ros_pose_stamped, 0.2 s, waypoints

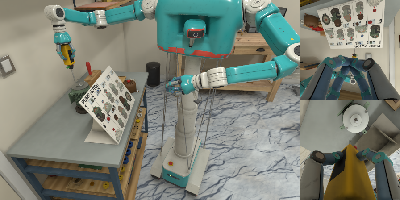R 458 -568 1201, 6 8 -100, -20 98 6, 35, tips 0 -25 122, 24 0 122, 0 24 122, -25 0 122. L 418 5 1125, 0 -91 -42, 71 30 -63, 0, tips 0 6 123, 9 0 122, 0 -7 122, -9 0 122. Base. Camera 1059 257 1528, -73 -40 -56, -46 89 -3
right_pose: {position: {x: 0.4578, y: -0.5677, z: 1.2007}, orientation: {x: -0.100, y: 0.994, z: 0.034, w: 0.034}}
right_gripper: {position: 0.0352}
right_thumb: {thumb_x: 0.0000, thumb_y: -0.0248, thumb_z: 0.1220}
right_index: {index_x: 0.0241, index_y: 0.0000, index_z: 0.1220}
right_middle: {middle_x: 0.0000, middle_y: 0.0238, middle_z: 0.1218}
right_ring: {ring_x: -0.0246, ring_y: 0.0000, ring_z: 0.1217}
left_pose: {position: {x: 0.4182, y: 0.0051, z: 1.1251}, orientation: {x: 0.326, y: 0.778, z: -0.495, w: 0.209}}
left_gripper: {position: 0.0000}
left_thumb: {thumb_x: 0.0000, thumb_y: 0.0064, thumb_z: 0.1230}
left_index: {index_x: 0.0085, index_y: 0.0000, index_z: 0.1219}
left_middle: {middle_x: 0.0000, middle_y: -0.0070, middle_z: 0.1224}
left_ring: {ring_x: -0.0085, ring_y: 0.0000, ring_z: 0.1220}
base: {forward: 0.0000, left: 0.0000, turn_left: 0.000}

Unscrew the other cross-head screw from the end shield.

right_pose: {position: {x: 0.4550, y: -0.5308, z: 1.2389}, orientation: {x: -0.147, y: 0.983, z: 0.084, w: 0.067}}
right_gripper: {position: 0.0212}
right_thumb: {thumb_x: 0.0000, thumb_y: 0.0011, thumb_z: 0.1075}
right_index: {index_x: -0.0109, index_y: 0.0020, index_z: 0.0989}
right_middle: {middle_x: 0.0000, middle_y: -0.0121, middle_z: 0.0968}
right_ring: {ring_x: 0.0114, ring_y: 0.0020, ring_z: 0.0976}
left_pose: {position: {x: 0.4174, y: 0.0048, z: 1.1250}, orientation: {x: 0.326, y: 0.778, z: -0.495, w: 0.209}}
left_thumb: {thumb_x: 0.0000, thumb_y: 0.0034, thumb_z: 0.1210}
left_index: {index_x: 0.0056, index_y: 0.0000, index_z: 0.1198}
left_middle: {middle_x: 0.0000, middle_y: -0.0038, middle_z: 0.1210}
left_ring: {ring_x: -0.0056, ring_y: 0.0000, ring_z: 0.1199}
base: {forward: 0.0000, left: -0.0001, turn_left: -0.001}
